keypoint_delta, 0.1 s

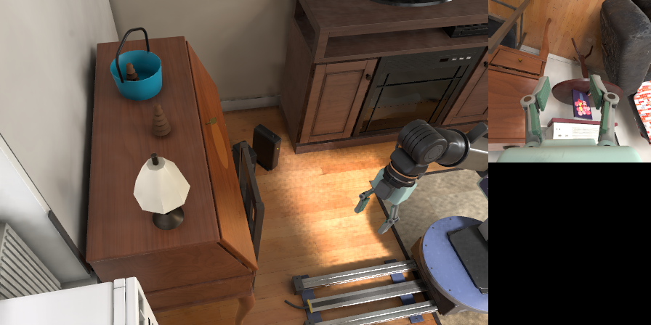R 328 811 476, -22 95 -22, 60 -5 -80, 60. Base. Camera 789, 3 79 62, 100 -3 0

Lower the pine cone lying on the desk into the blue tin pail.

R486488510490496516514512525
